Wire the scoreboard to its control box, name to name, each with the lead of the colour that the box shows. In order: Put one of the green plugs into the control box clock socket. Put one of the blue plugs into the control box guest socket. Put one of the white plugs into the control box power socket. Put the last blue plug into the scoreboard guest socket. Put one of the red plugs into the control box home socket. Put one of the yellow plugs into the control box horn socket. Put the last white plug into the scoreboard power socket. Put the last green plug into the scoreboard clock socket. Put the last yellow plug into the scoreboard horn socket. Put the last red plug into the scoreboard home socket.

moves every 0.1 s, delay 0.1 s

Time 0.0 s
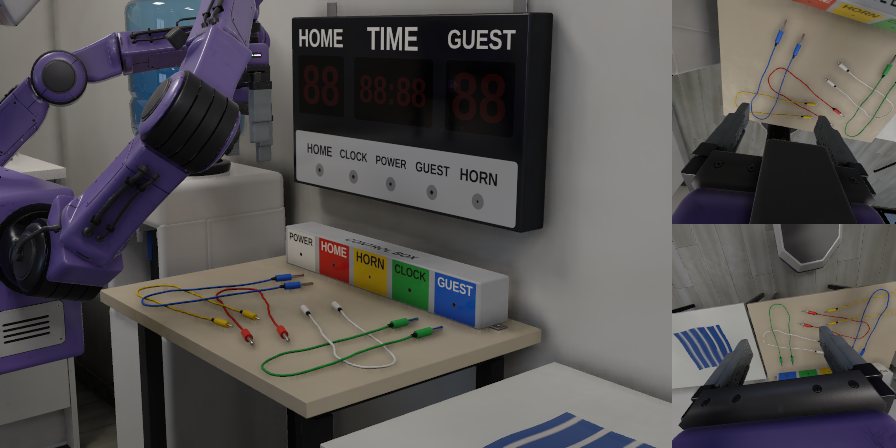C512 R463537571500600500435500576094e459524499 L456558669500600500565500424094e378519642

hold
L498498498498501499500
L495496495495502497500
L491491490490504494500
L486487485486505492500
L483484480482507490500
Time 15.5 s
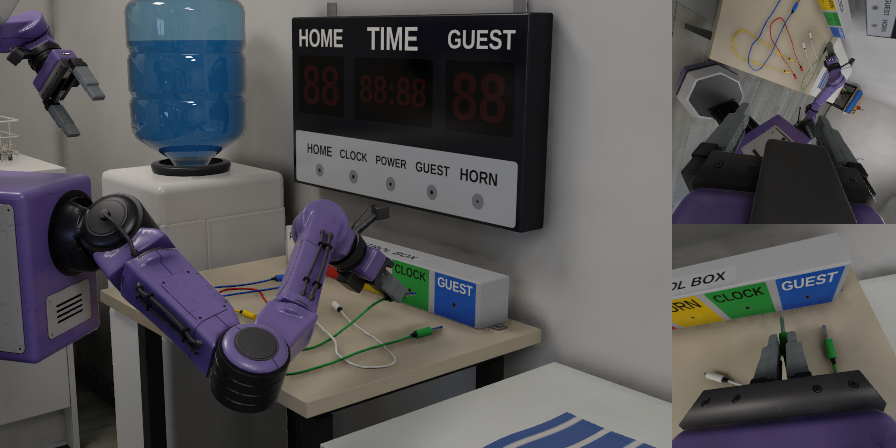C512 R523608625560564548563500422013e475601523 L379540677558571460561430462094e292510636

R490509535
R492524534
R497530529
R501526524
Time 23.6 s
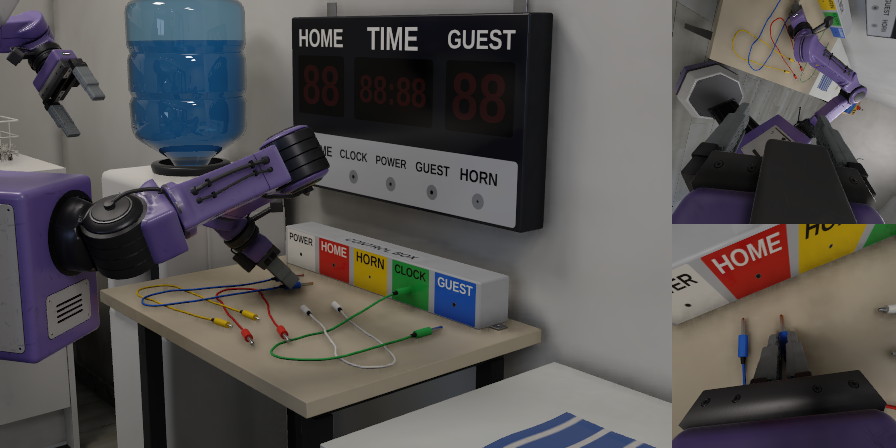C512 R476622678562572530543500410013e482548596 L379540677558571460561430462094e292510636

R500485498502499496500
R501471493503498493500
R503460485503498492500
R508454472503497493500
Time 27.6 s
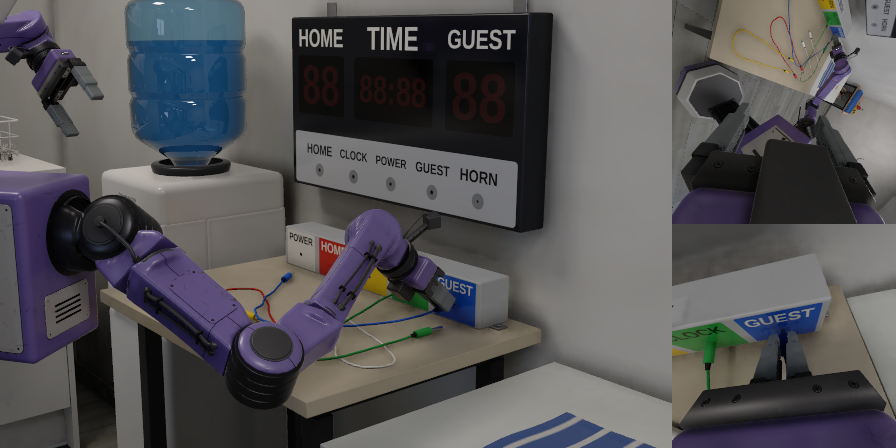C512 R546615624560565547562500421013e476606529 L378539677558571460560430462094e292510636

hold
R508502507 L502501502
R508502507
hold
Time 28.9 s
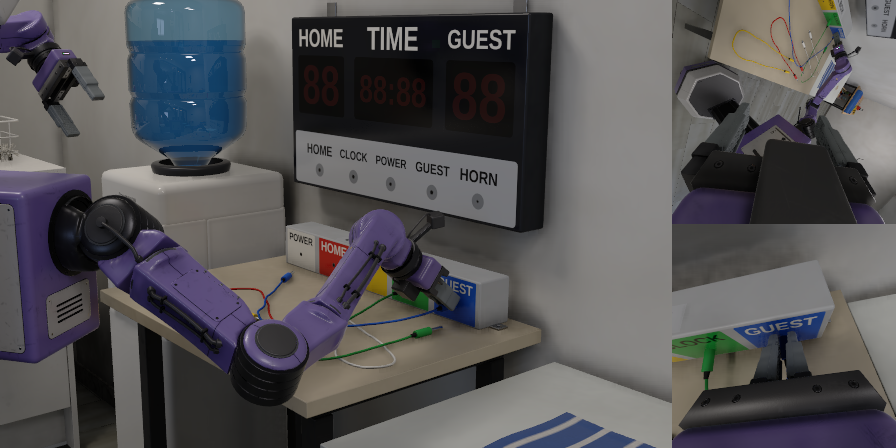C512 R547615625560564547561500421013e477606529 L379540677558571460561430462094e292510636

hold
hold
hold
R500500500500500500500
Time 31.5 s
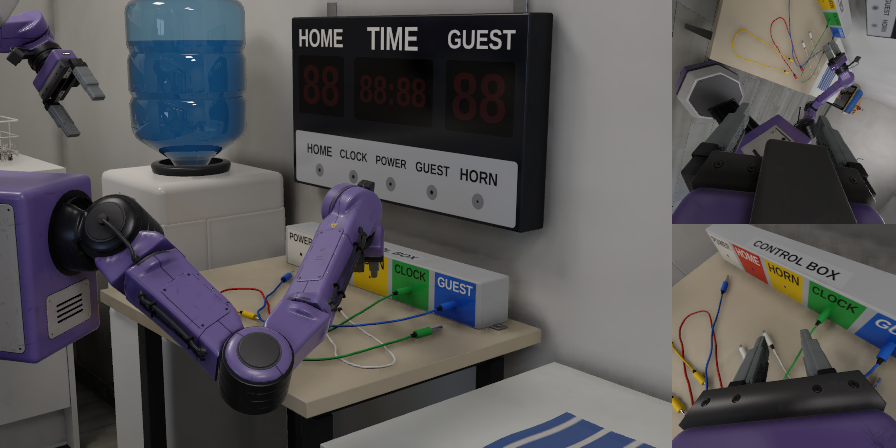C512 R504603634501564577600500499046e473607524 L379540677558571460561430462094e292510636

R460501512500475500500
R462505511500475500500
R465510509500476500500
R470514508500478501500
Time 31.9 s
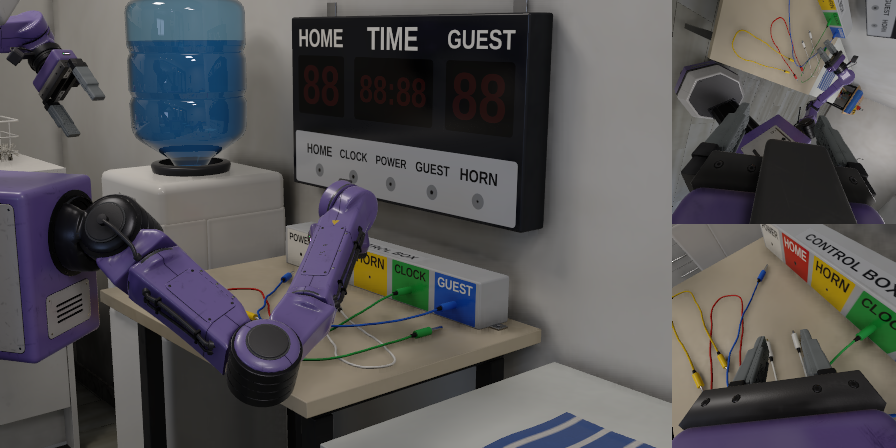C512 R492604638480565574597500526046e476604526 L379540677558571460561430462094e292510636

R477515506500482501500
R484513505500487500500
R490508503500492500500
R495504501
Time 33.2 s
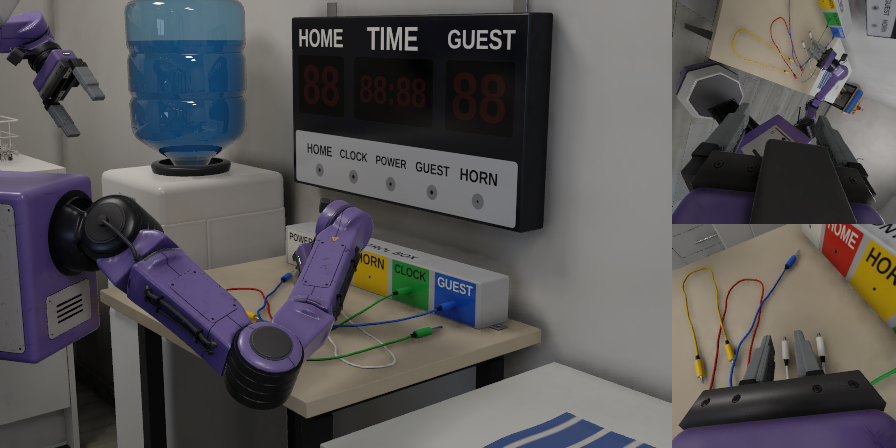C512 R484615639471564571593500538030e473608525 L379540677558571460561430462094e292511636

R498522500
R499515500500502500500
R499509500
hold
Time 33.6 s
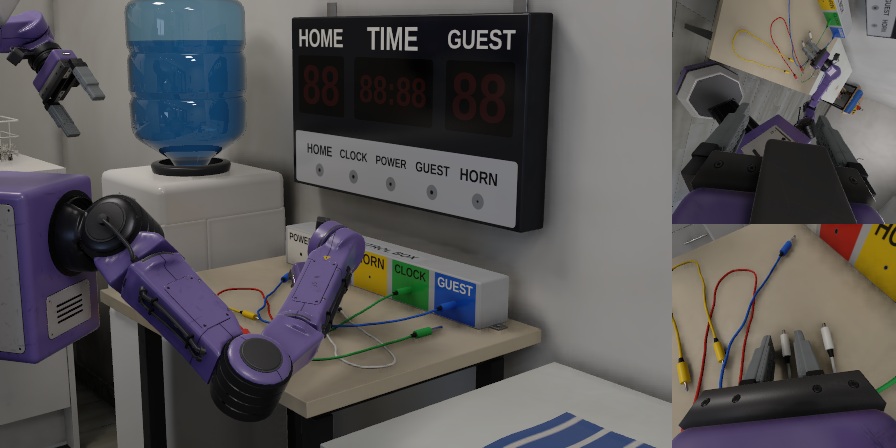C512 R483621639473564572594500534030e471609524 L379540677558571460561430462094e292511636

hold
R500500500
hold
hold
R500500500500500500470
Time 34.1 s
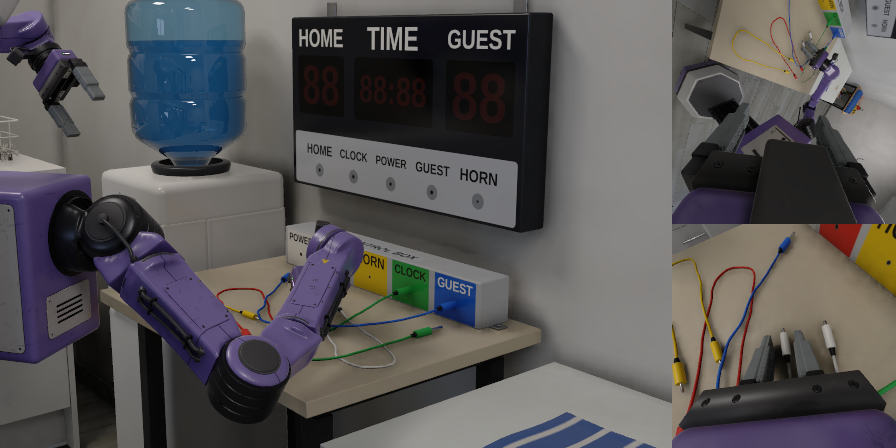C512 R483622639474564572594500534030e470610524 L379540677558571460561430462094e292511636

hold
hold
R500500500
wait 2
R500494500500501500500
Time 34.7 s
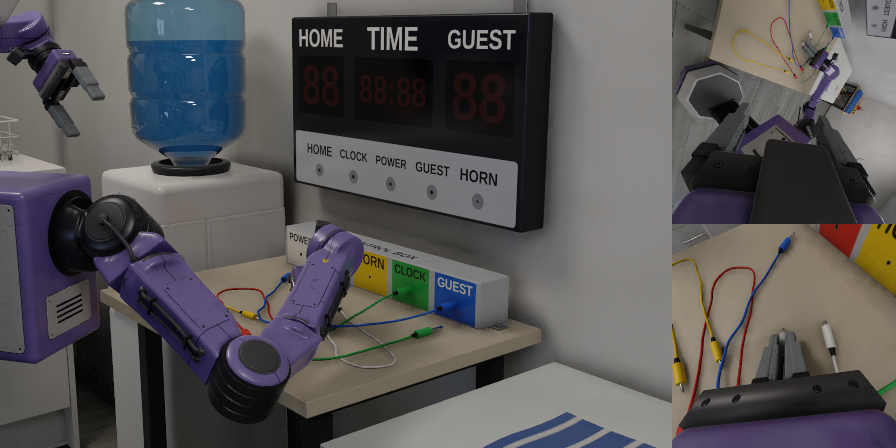C512 R483622639474564572594500534010e470610524 L379540677558571460561430462094e292511636

R500487501500502500500
R498476503500506500500
R495469508500509500500
R490467516500514500500
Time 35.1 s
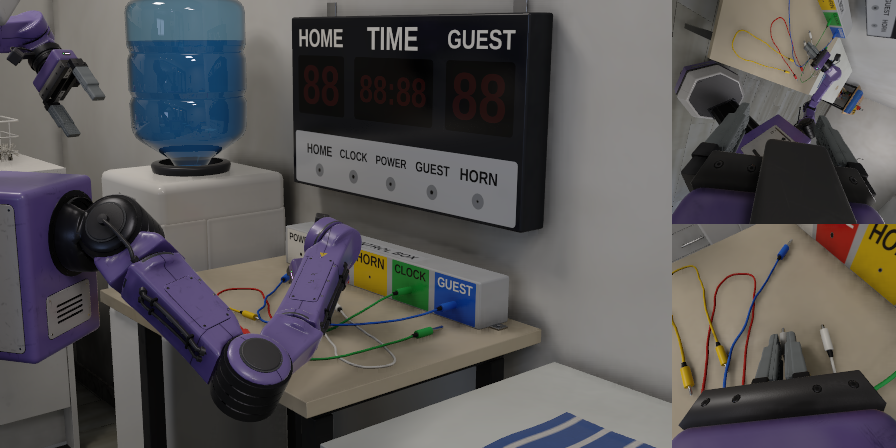C512 R483616640478564573596500529010e471609524 L379540677558571460561430462094e292511636

R485470524500518500500
R480474530501521500500 L500500500
R477477534501523500500
R475479536501524500500e534466529
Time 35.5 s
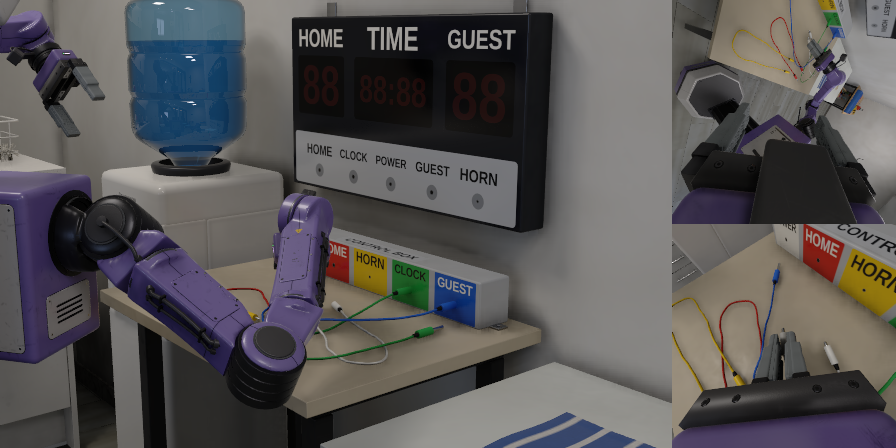C512 R478609647491565576599500512010e475607528 L379540677558571460561430462094e292511636

R475480536501525500500e541442534
R475483537501525500500e544415540
R476487538501525500500
R477492540501525500500e525377566
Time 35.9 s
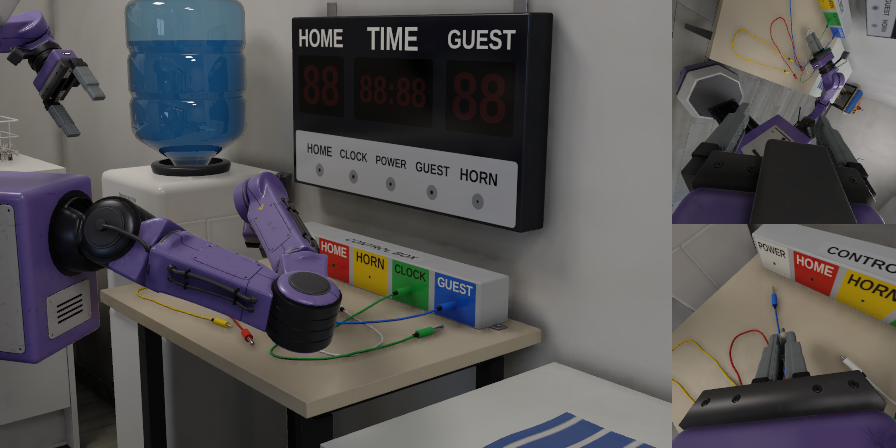C512 R470603660514565575598500481010e491583542 L379540677558571460561430462094e292510636

R479496542501525500500e506379580
R478500543501524500500
R476501545501524500500
R475502545501524500500
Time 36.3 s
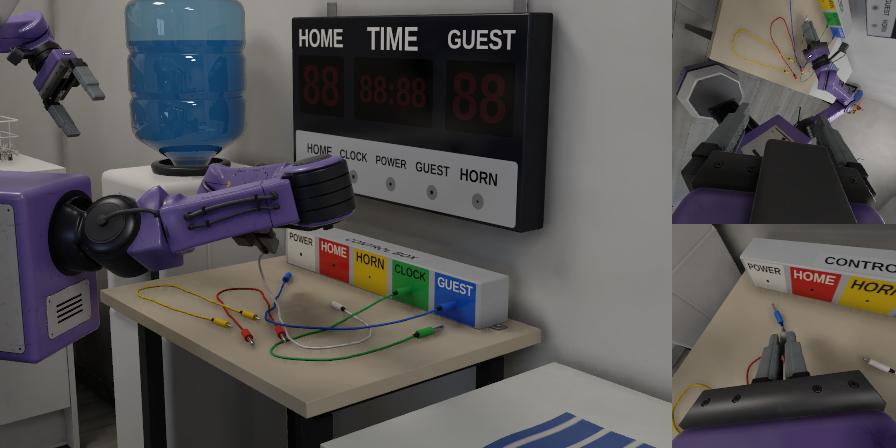C512 R465602671532565569591499459010e493554560 L379540677558571460561430462094e292510636

R476502544501524500500
R480505544501522500500
R488508545501520500500
R502515547501517501500
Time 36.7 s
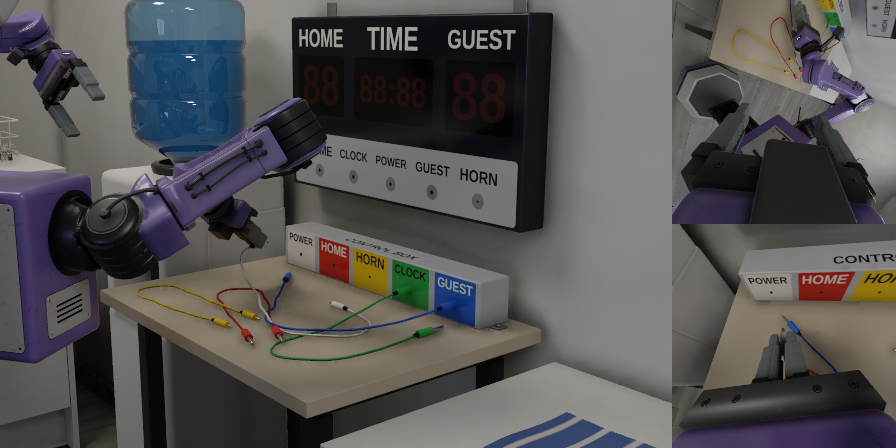C512 R458603687551564558576499435010e478537593 L379540677558571460561430462094e292510636

R515521549501514501500
R526525549500511501500
R531527547500509500500
R531524540500506500500
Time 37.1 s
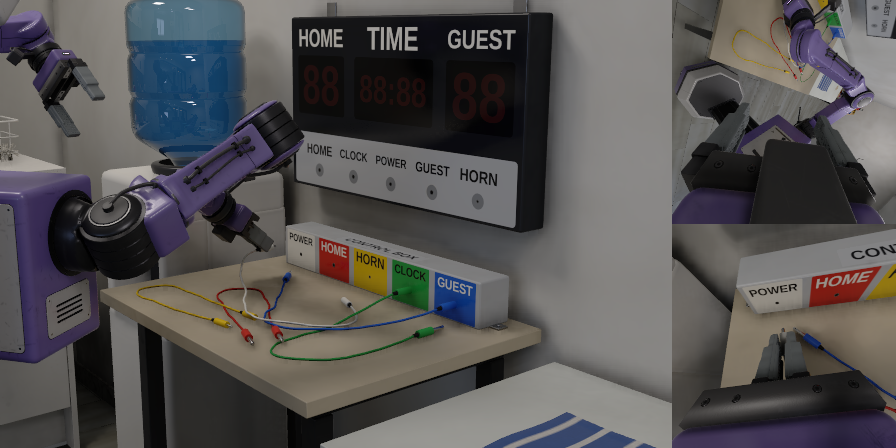C512 R464610703558565550565500424010e470542608 L379540677558571460561430462094e292510636

R527519532501504499500
R521512522
R515507513
hold
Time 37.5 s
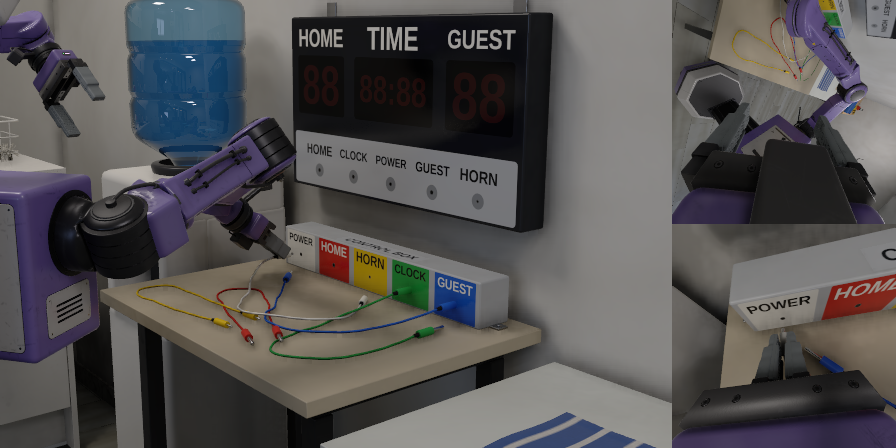C512 R471615711560564548563500422010e468548613 L379540677558571460561430462094e292510636

R505501502500500500500
R502500501
hold
hold
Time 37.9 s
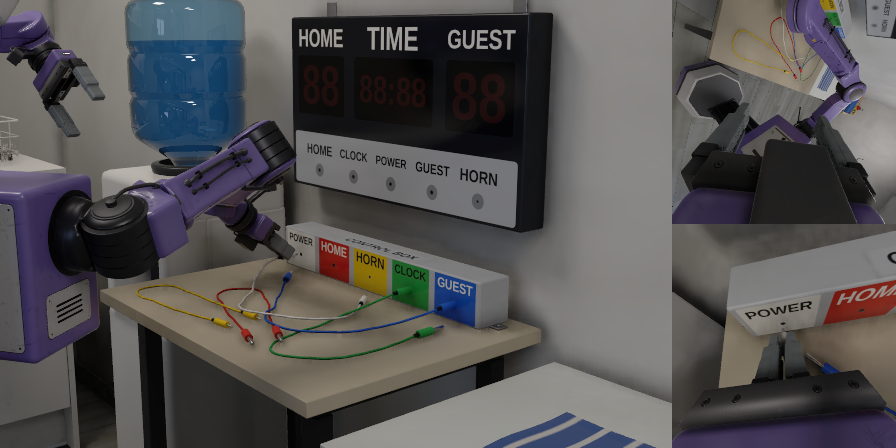C512 R472616712560564548563500422010e468548614 L379540677558571460561430462094e292510636

hold
R503500502
R507500504500501500500
R511500507
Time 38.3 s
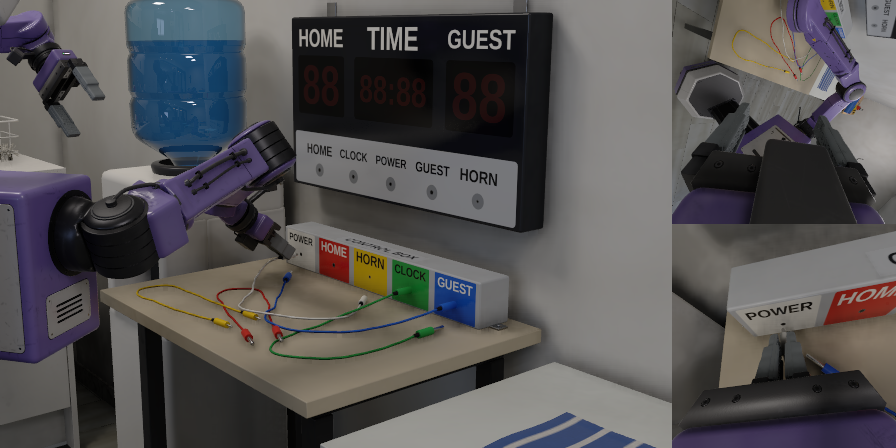C512 R472616712560564548562500422010e468549614 L379540677558571460561430462094e292510636

R513500509501501499500
R514500510502500498500
R514499510503500497500
R513499509
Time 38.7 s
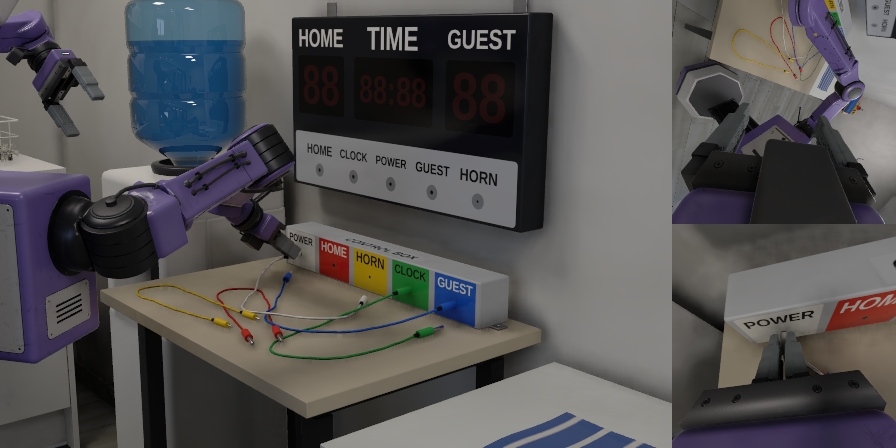C512 R475616715561564548562500421010e467550615 L378539677558571460560430462094e292510636

R510499507502500497500
hold
hold
hold
R504499503501500499500
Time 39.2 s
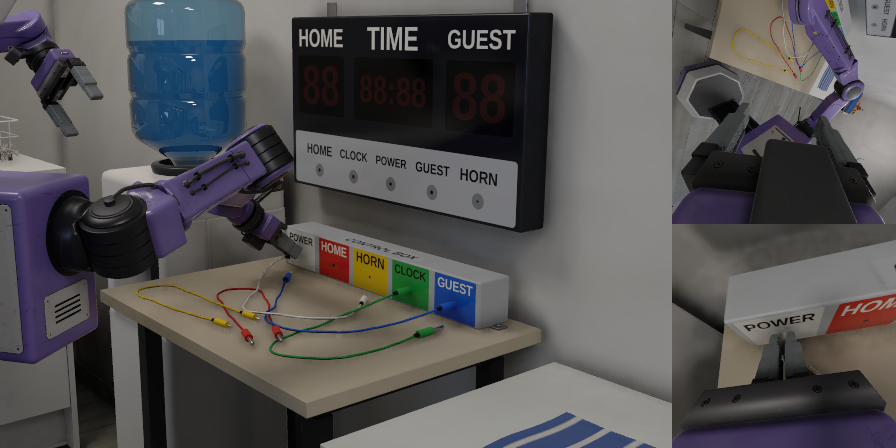C512 R475616715561563548562500422010e467551615 L378539676558571460560430462094e292510636

R500499499500500501500
R499499499
hold
R499499499
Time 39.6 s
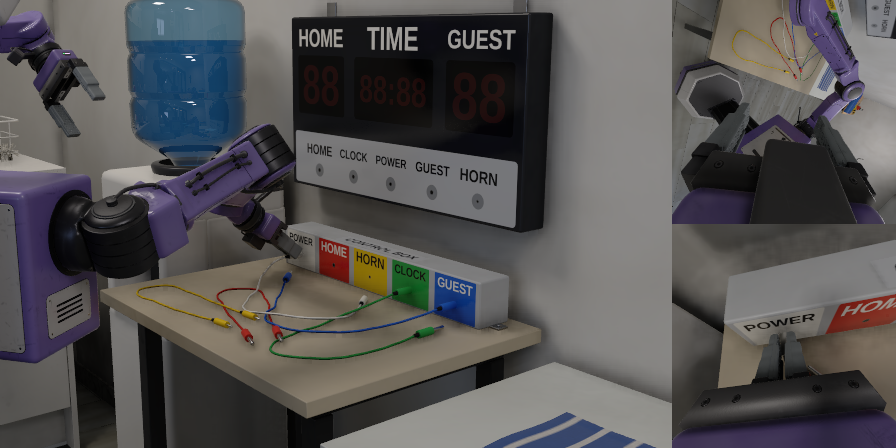C512 R475616715560564548562500422010e468550614 L379540677558571460561430462094e292510636

hold
hold
R499499499500500500520
hold
hold
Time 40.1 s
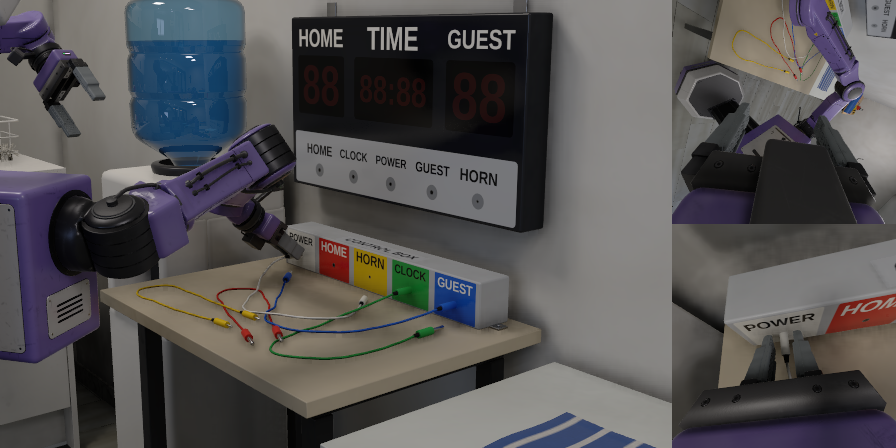C512 R475616714560564548562500422030e468550614 L379540677558571460561430462094e292510636

hold
hold
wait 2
R497494498500498500516
R494487496500495500500
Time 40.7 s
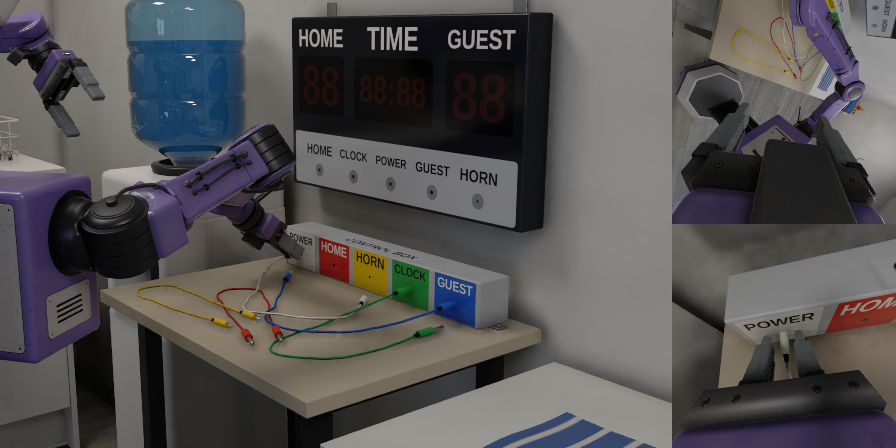C512 R475616714560564548562500422031e468550614 L379540677558571460561430462094e292510636

R490477491500490500500
R488470487500486500500
R489471482499482500500
R492476479499479500500
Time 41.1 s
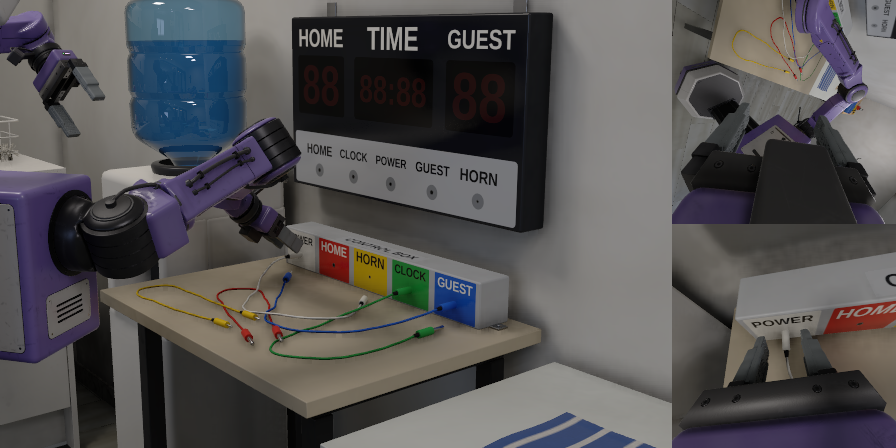C512 R472609712555564554570500429046e473545607 L379540677558571460560430462094e292510636

R496484477500477500500
R499490476500477501500
R501495476500477501500
R502499476500476500500
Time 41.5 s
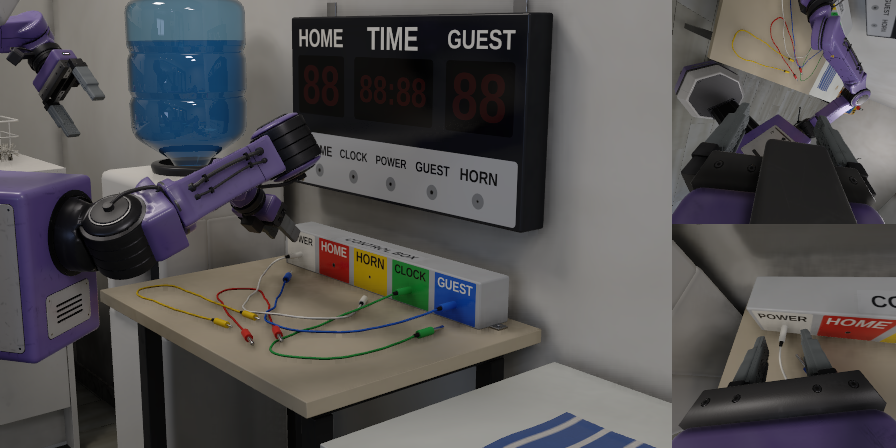C512 R471604704540564565585500448046e482545593 L379540677558571460560430462094e292510636

R502504478500476500500
R501508479500476500500
R501511482500477500500
R500513483500479500500
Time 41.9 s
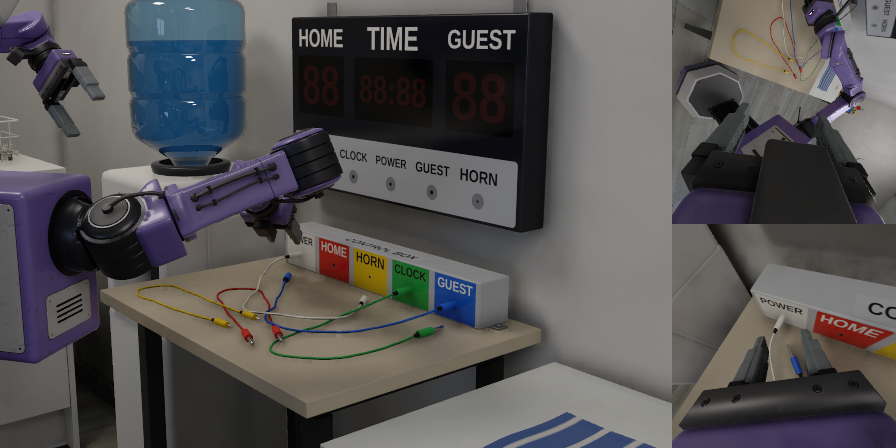C512 R471605697522564573596500472046e489550580 L379540677558571460560430462094e292510636

R500512487500483500500
R500509490501488500500
R500506495500493500500
R500503497500496500500
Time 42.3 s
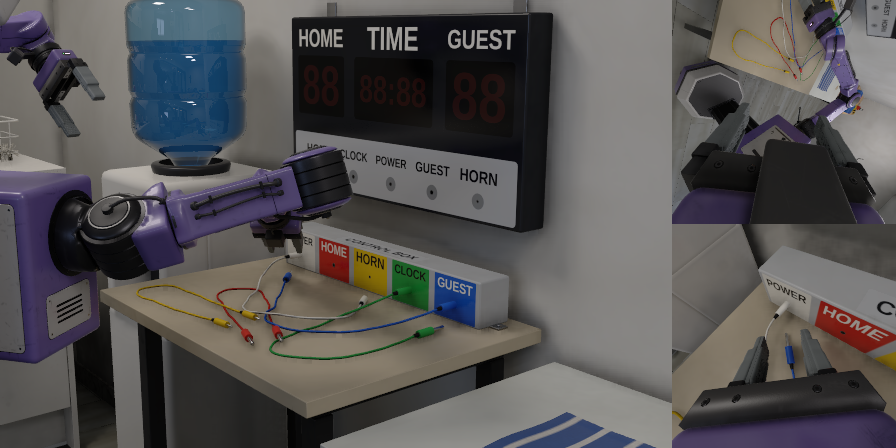C512 R472608694509564576599500488046e491553574 L379540677558571460561430462094e292510636

R500501499
hold
hold
hold
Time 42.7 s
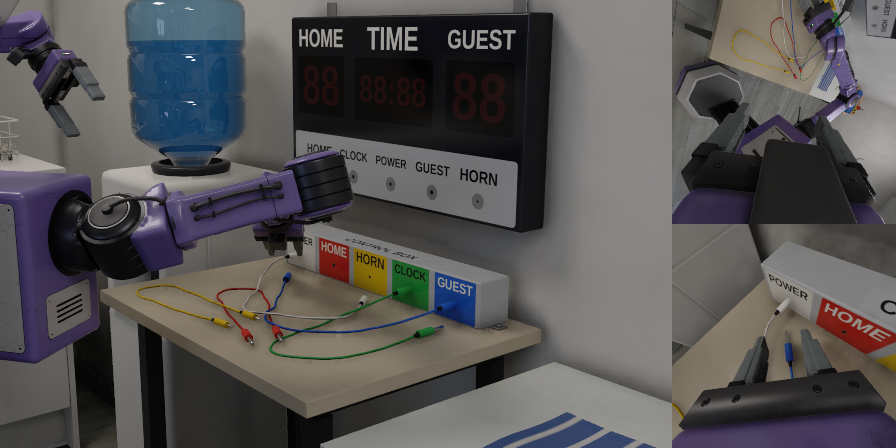C512 R472609693507564576600500492046e492554573 L379540677558571460561430462094e292510636

R500505500500501501484
R500511500
R500520500
R500527501500501500500
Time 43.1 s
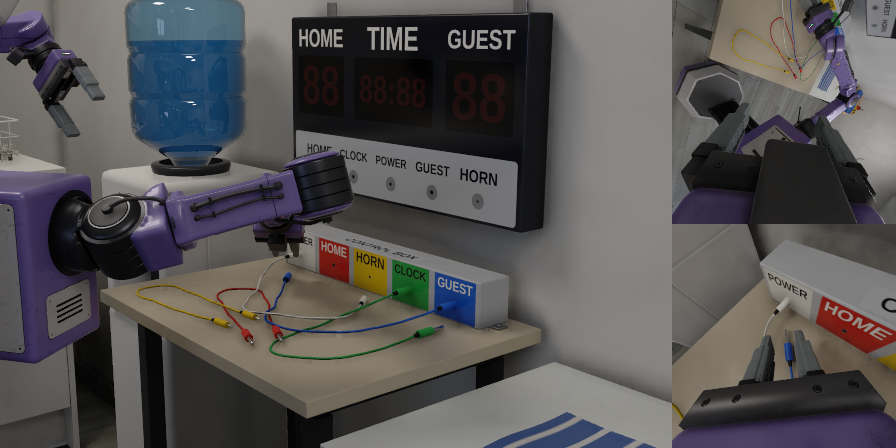C512 R472611693507564576600500491030e492555573 L379540677558571460561430462094e292510636

R500529501
R500527500
R500521500
R500515500
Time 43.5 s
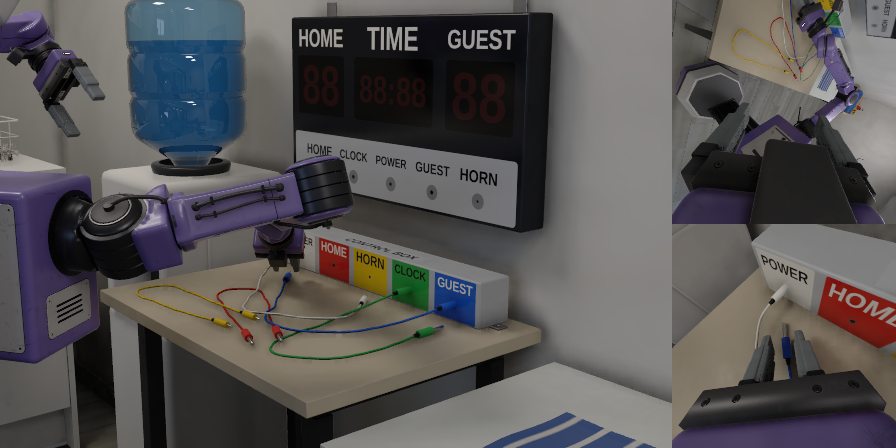C512 R472619693507564576600500490030e492557576 L379540677558571460561430462094e292510636

hold
R499504500
hold
hold
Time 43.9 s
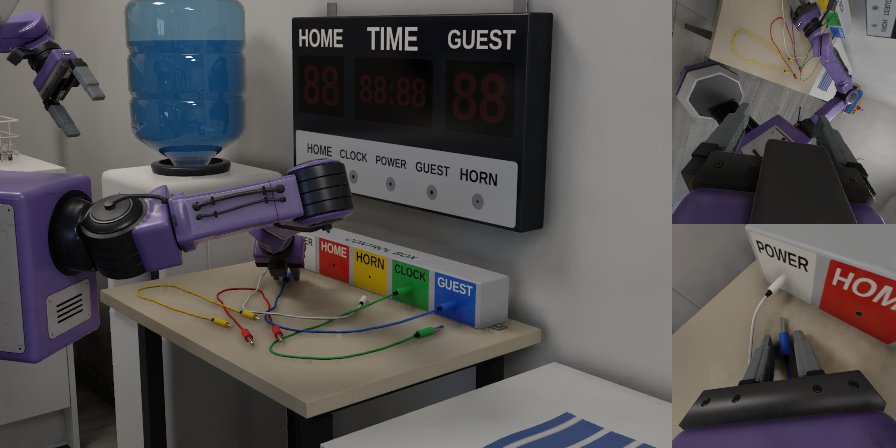C512 R472622693507564576600500490030e492558576 L379540677558571460561430462094e292510636

hold
R500500500500500500470
hold
hold
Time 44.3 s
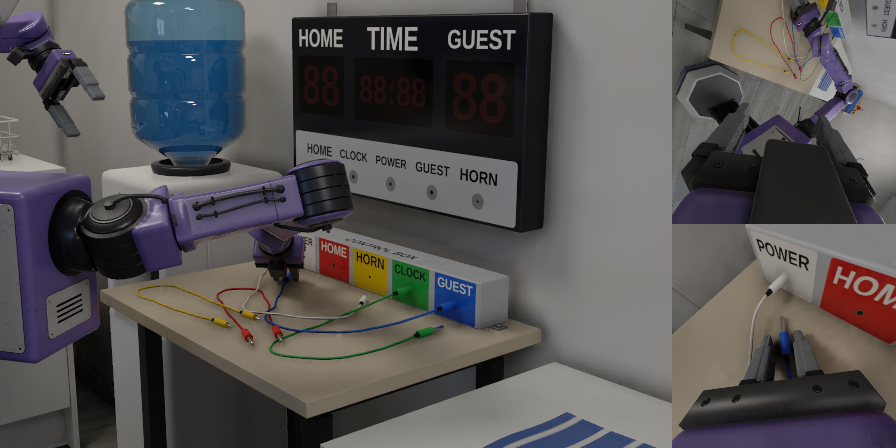C512 R472622693507564576600500490012e492558576 L379540677558571460561430462094e292510636

hold
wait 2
R499494498500501500500
R498487497500503500500
R498475494500506500500
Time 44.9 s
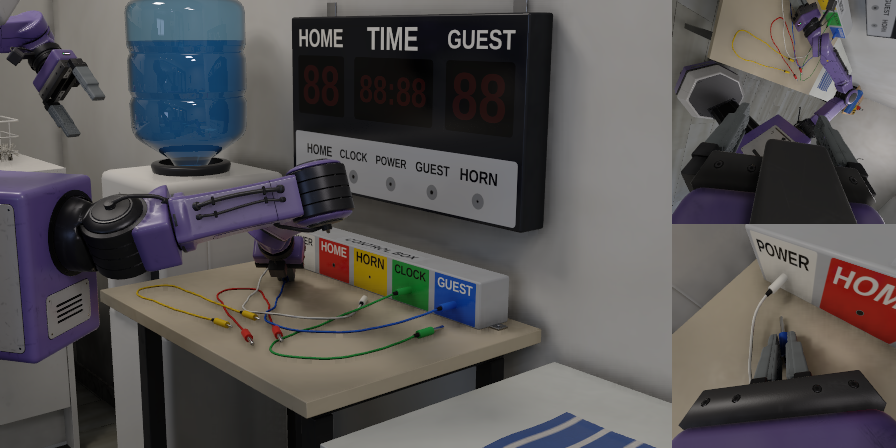C512 R472622693508564576599500490012e492558576 L379540677558571460561430462094e292510636

R500465490500509500500
R507458485500514500500
R515456481500518500500
R523457478500522500500
